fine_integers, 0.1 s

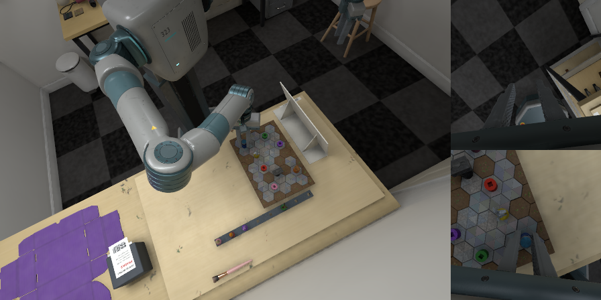R 466 -105 898, 12 -17 -98, -83 -55 0, 21. L 519 538 977, 1 -1 -100, 64 -77 1, 42. Base. Camera 720 -365 1700, -34 22 -91, 77 63 -14
46583,-10475,89784,26727,-14333,2807,2110,51924,53757,97678,29454,10670,43,4241,0,0,0

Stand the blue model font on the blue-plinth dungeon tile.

46562,-10476,88904,26729,-14333,2811,42,51921,53752,97678,29456,10670,42,4241,1,4,1
